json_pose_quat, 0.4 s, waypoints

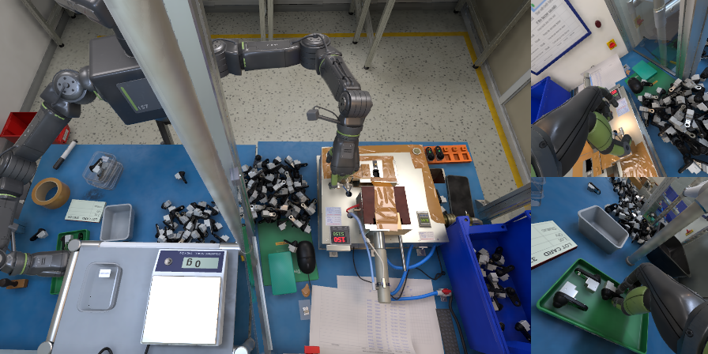R 501 -380 23, -1 1 -100, 10 100 1, 0, tips 15 38 125, 17 55 127, 7 43 70, -10 40 62, -21 40 56. L 477 473 212, -8 -11 -99, -97 23 5, 40, tips 15 -9 117, 15 -84 117, 6 -43 74, -10 -40 66, -22 -39 59. Base. Camera 803 225 1014, -41 7 -91, 23 97 -3
{"right": {"position": [0.501, -0.380, 0.023], "rotation": [0.006, -0.049, -0.999, -0.006], "gripper": 0.000, "thumb": [0.015, 0.038, 0.125], "index": [0.017, 0.055, 0.127], "middle": [0.007, 0.043, 0.070], "ring": [-0.010, 0.040, 0.062], "little": [-0.021, 0.040, 0.056]}, "left": {"position": [0.477, 0.473, 0.212], "rotation": [0.063, 0.620, -0.782, 0.017], "gripper": 0.040, "thumb": [0.015, -0.009, 0.117], "index": [0.015, -0.084, 0.117], "middle": [0.006, -0.043, 0.074], "ring": [-0.010, -0.040, 0.066], "little": [-0.022, -0.039, 0.059]}, "base": [0.000, 0.000, 0.000]}

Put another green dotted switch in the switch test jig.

{"right": {"position": [0.502, -0.380, 0.050], "thumb": [0.016, 0.048, 0.122], "index": [0.018, 0.045, 0.123], "middle": [0.007, 0.043, 0.065], "ring": [-0.010, 0.041, 0.059], "little": [-0.021, 0.040, 0.054]}, "left": {"thumb": [0.015, -0.009, 0.116], "index": [0.015, -0.085, 0.117], "little": [-0.021, -0.039, 0.058]}, "base": [0.000, 0.001, 0.000]}
